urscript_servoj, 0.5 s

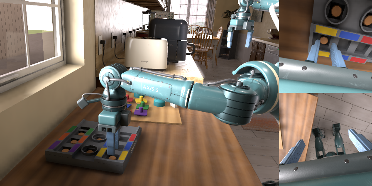R joints 146 12 -116 75 -35 98 -127, 414 -47 298, 0 0 -100, 0 -100 0, 110. L joints 81 129 -78 83 95 -96 9, 68 708 55, 0 0 -100, 81 -58 0, 28. Torso joints 245. Base. Camera -530 900 416, 87 -39 -30, -39 -92 4
servoj([2.5552, 0.2109, -2.0249, 1.3042, -0.6170, 1.7028, -2.2154]) # right
rq_move(0) # right
servoj([1.4140, 2.2540, -1.3618, 1.4484, 1.6587, -1.6672, 0.1612]) # left
rq_move(191) # left
set_torso([0.245])
set_base([0.000, 0.000, 0.0000])

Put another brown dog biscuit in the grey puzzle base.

servoj([1.3697, 2.2191, -1.2177, 1.7369, 1.7225, -1.7398, 0.3713]) # left
rq_move(170) # left
set_base([0.000, 0.000, -0.0004])
